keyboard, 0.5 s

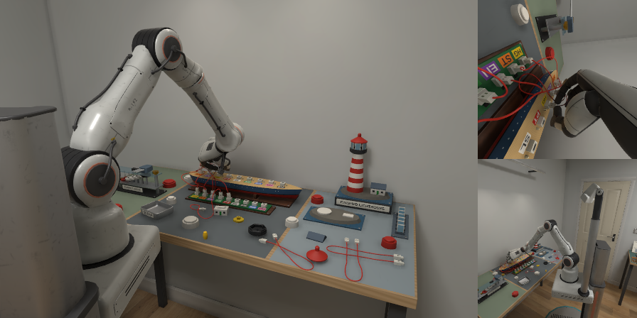R -87 446 1342, 30 69 66, -89 -4 45, 0, tips 24 57 154, 29 82 157, 9 62 100, -14 57 90, -30 56 80. Base. Camera 534, -1 29 96, 100 2 0

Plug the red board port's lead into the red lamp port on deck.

> index 0 1 1 middle 0 0 -5 ring 0 1 -5 little 0 1 -4
